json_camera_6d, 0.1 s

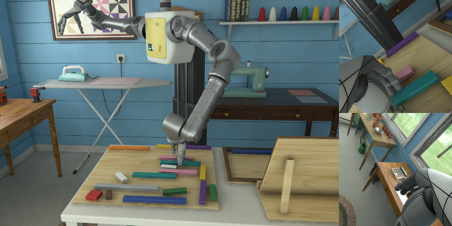R -570 -473 1651, 1 95 32, -84 18 -51, 104, tips 9 -10 133, 25 112 135, 7 113 135, -11 113 131. L 47 204 1210, 2 95 32, -8 32 -95, 29, tips 15 -28 135, 26 -73 135, 7 -73 135, -11 -44 71. Base. Camera 604, -2 -95 -31
{"right": {"position": [-0.570, -0.473, 1.651], "rotation": [0.541, 0.258, -0.800, -0.841, 0.182, -0.510], "gripper": 0.104, "thumb": [0.009, -0.010, 0.133], "index": [0.025, 0.112, 0.135], "middle": [0.007, 0.113, 0.135], "ring": [-0.011, 0.113, 0.131]}, "left": {"position": [0.047, 0.204, 1.210], "rotation": [0.996, 0.008, -0.085, -0.083, 0.316, -0.945], "gripper": 0.029, "thumb": [0.015, -0.028, 0.135], "index": [0.026, -0.073, 0.135], "middle": [0.007, -0.073, 0.135], "ring": [-0.011, -0.044, 0.071]}, "base": [0.000, 0.000, 0.000]}

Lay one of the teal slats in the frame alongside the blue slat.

{"right": {"position": [-0.570, -0.473, 1.652], "rotation": [0.541, 0.257, -0.801, -0.841, 0.182, -0.510], "gripper": 0.104, "thumb": [0.009, -0.010, 0.133], "index": [0.025, 0.112, 0.135], "middle": [0.007, 0.113, 0.135], "ring": [-0.011, 0.113, 0.131]}, "left": {"position": [0.048, 0.206, 1.216], "rotation": [0.996, 0.008, -0.085, -0.083, 0.315, -0.946], "gripper": 0.029, "thumb": [0.015, -0.028, 0.135], "index": [0.026, -0.073, 0.135], "middle": [0.007, -0.073, 0.136], "ring": [-0.011, -0.044, 0.071]}, "base": [0.000, 0.000, 0.000]}
